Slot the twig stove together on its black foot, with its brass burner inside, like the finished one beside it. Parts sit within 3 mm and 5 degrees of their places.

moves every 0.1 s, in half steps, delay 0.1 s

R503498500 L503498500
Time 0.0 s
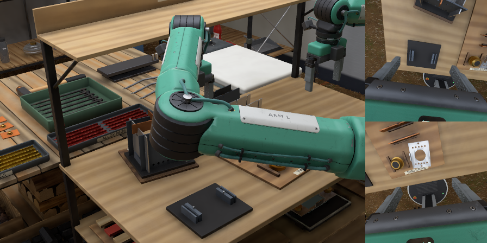C528 R597641569499600500581501559110e681602608 L502640524500600500580500560110e499598432

B501504505
B504515519
B507529536
B510540550
B511547559
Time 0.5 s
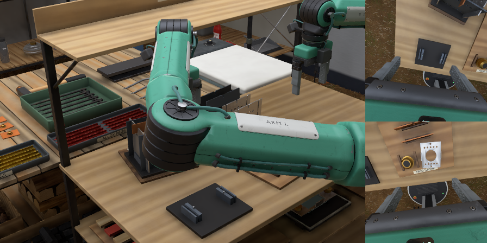C528 R582641561499600499576501565110e666602607 L490640509500600499575501566110e494598421

B512550562
B511547558
B509540550
B506529537
B504515520
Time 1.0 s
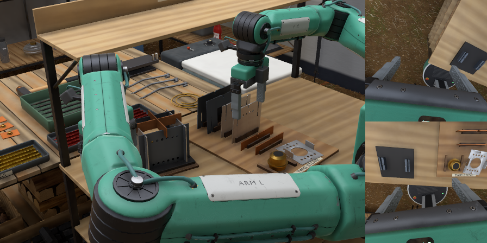C528 R538641530500600500560500580110e611602593 L459641460501600500560499580110e484598374

hold
hold
hold
hold
hold
